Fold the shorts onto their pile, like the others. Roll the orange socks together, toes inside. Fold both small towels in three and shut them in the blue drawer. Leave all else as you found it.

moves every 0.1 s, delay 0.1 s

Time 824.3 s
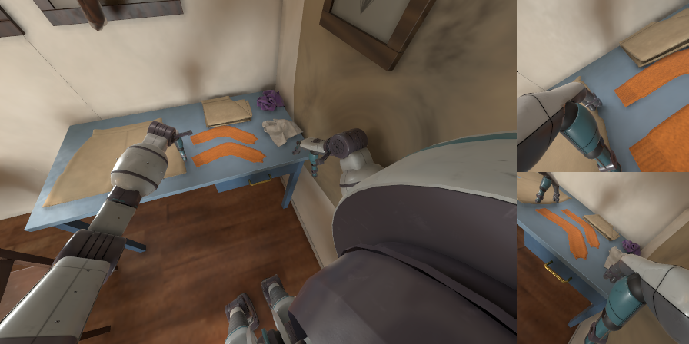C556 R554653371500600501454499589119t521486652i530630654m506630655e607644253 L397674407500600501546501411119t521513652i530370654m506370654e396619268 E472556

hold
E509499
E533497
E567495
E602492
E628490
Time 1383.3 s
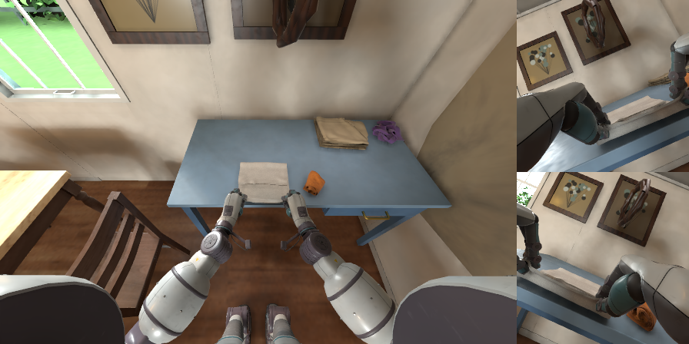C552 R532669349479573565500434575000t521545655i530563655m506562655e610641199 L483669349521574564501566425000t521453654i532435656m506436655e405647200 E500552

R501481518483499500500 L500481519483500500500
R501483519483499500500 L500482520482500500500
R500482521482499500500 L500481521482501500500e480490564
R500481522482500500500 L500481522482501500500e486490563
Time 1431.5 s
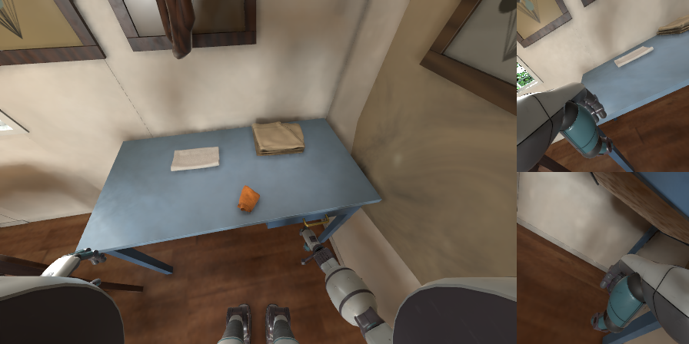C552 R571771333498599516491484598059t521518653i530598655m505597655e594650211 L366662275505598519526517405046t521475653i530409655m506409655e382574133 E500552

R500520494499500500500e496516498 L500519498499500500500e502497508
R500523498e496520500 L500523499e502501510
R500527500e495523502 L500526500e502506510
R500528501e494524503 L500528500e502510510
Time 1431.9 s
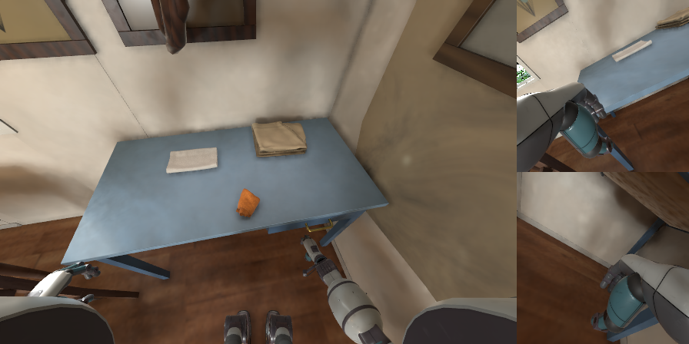C552 R571772319498599514491485598059t521518653i530598655m505597655e593648201 L366662264505598517526515405046t521475653i530409655m506409655e383565127 E500552

R500524502e496523502 L500525500e501510508
R500521502e498522500 L500522501e501509508
R500521501e499523499 L500521500e501510507
R500521502e499524499 L500522501e501512507
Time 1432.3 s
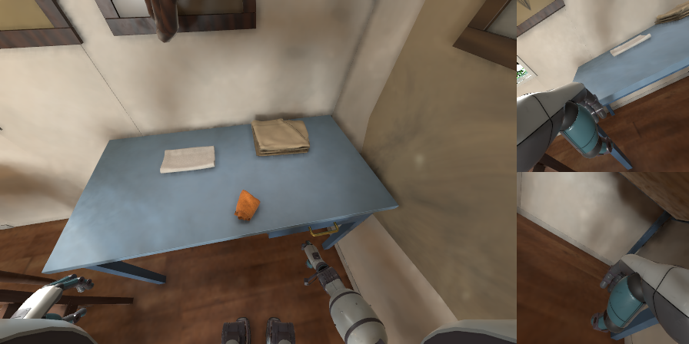C552 R571772312498599515491485598059t521518653i530598655m505597655e592647194 L366662257505598517526515405046t521475653i530409655m506409655e383558123 E500552

R500521503e499524499 L500522501e500513506
R500520502e499524499 L500521501e500513506
R500520503e499523500 L500522501e500514505
R500520502501500500500e499522500 L500521501501500500500e500514504
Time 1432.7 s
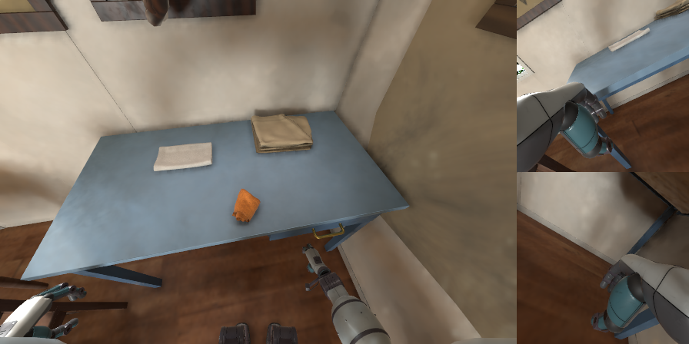C552 R571768306498599515491485598059t521518653i530598655m505597655e592644187 L366659250505598517526515405046t521475653i530409655m506409655e383550119 E500552

R500520502e499522500 L500520501e500514504
R500521502e499522500 L500521501e501516504
R500521502e499522500 L500522500e501516504
R500521502e499522500 L500522500e500517503
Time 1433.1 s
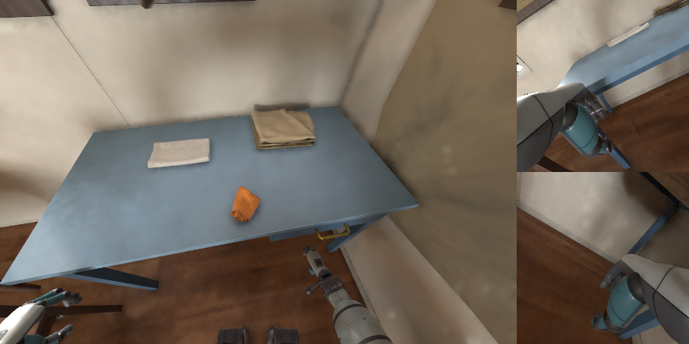C552 R571767304498599515491484598059t521518653i530598655m505597655e591642184 L366657247505598518526516405046t521475653i530409655m506409655e383546117 E500552

R500521502e499522501 L500522501e500517503
R500522501501500500500e498522501 L500522501e500519503
R500520501e499521500 L500520501e500517503
R500521502e498521501 L500521500501500500500e500517503
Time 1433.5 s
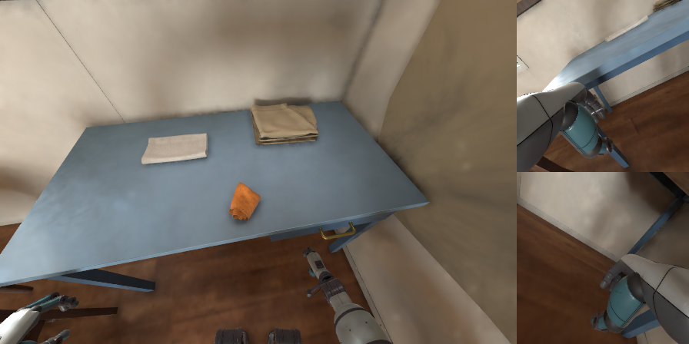C552 R571765302498599516491484598059t521518653i530598655m505597655e591643182 L366656245505598518526516405046t521475653i530409655m506409655e383545116 E500552

R501520502e499521501 L500521501e500517503
R500522501e498521502 L500523501e500519503
R500521501e498520501 L500522501e500518503
R500521502e498520502 L500522500e500518503
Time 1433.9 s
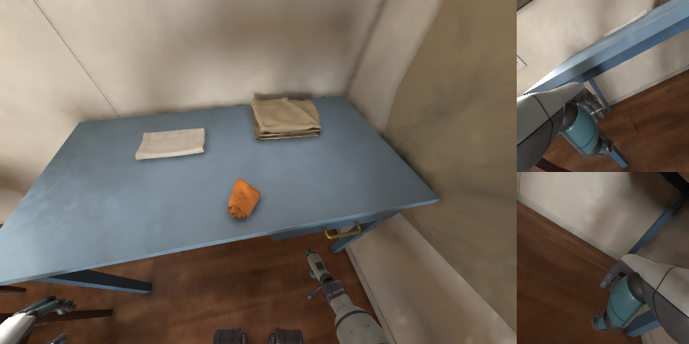C552 R571764300498599516491484598059t521518653i530598655m505597655e591642180 L366655243505598519526517405046t521475653i530409655m506409655e383542115 E500552

R500521502e498520502 L500521500e500517503
R500519501e499520501 L500519500e500516503
R499516501e500519498 L500516501e500512503
R500510501501500500500e500514498 L500511501e500509502
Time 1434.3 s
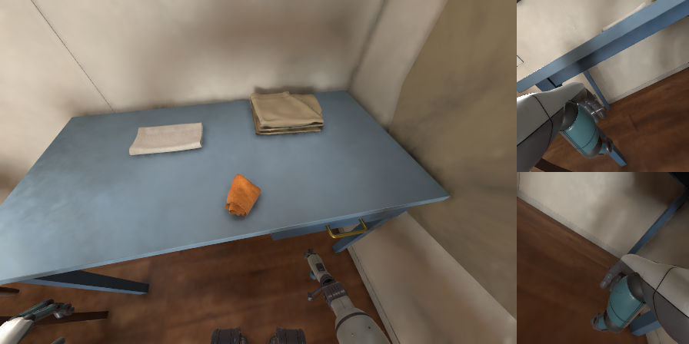C552 R571764299498599516491484598059t521518653i530598655m505597655e590640179 L366655241505598519526517405046t521475653i530409655m506409655e383540114 E500552

R500505502e499508499 L500506501e500504501
Re499502500 L500502500501500500500e500501500
hold
hold
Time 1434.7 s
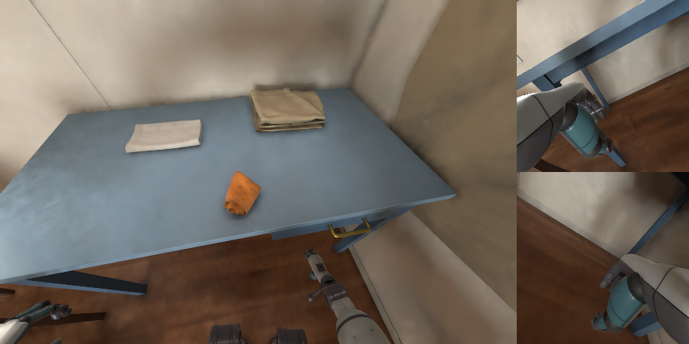C552 R571762299498598517491483598059t521518653i530598655m505597655e590641177 L366654240506598520526518405046t521475653i530409655m506409655e383538114 E500552

hold
hold
B500497500
B500491500
B501482500
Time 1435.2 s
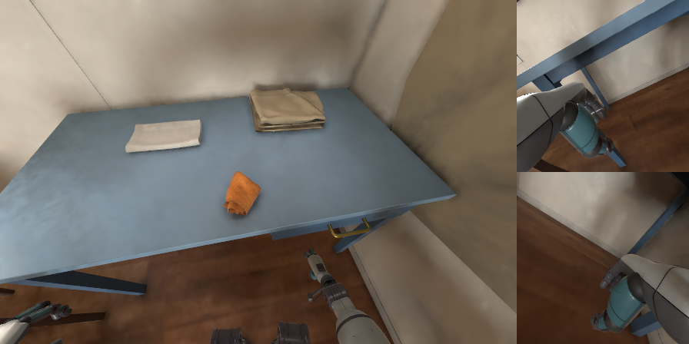C552 R571762299498598517491483598059t521518653i530598655m505597655e590641177 L366654240506598520526518405046t521475653i530409655m506409655e383538114 E500552

B501474500
B501470500
B501471500
B501475500
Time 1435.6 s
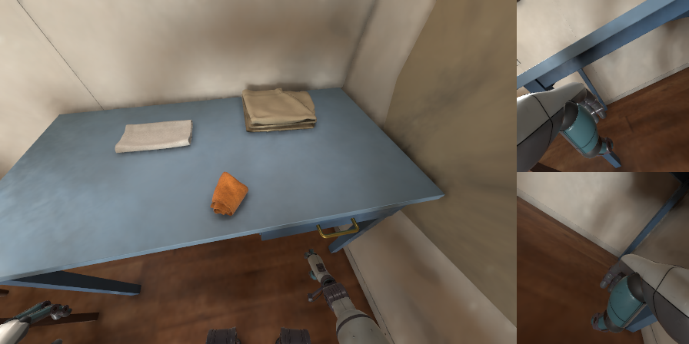C552 R571762298498598517491483598059t521518653i530598655m505597655e588641177 L366654240505598520526518405046t521475653i530409655m506409655e381538114 E500552

B501483500
hold
hold
hold
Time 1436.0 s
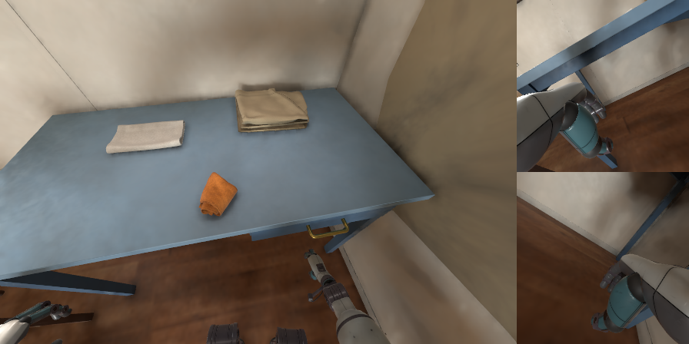C552 R570762298497598517491483598059t521518653i530598655m505597655e589641177 L366653240505598520526518405046t521475653i530409655m506409655e382539114 E500552

hold
hold
hold
hold
